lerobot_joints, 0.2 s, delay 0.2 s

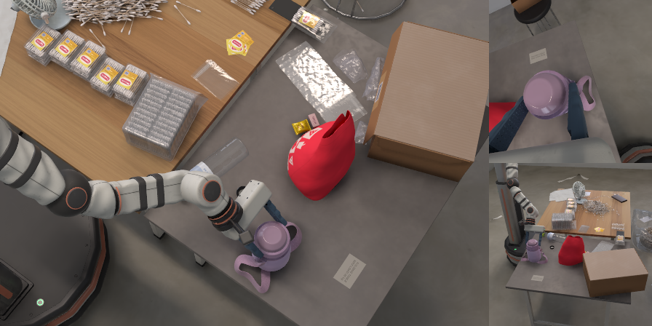R joints 2 39 47 -4 -49 -87, 280 -642 91, -1 -67 -74, -100 2 0, 76. Torso joints 743. Camera -73 -859 1602, 31 22 -93, 58 -81 0
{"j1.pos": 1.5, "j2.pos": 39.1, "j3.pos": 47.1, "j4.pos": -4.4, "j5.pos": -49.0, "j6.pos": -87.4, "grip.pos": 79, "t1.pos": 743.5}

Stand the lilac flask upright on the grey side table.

{"j1.pos": 0.9, "j2.pos": 39.3, "j3.pos": 48.1, "j4.pos": -3.9, "j5.pos": -49.4, "j6.pos": -87.3, "grip.pos": 92, "t1.pos": 743.5}
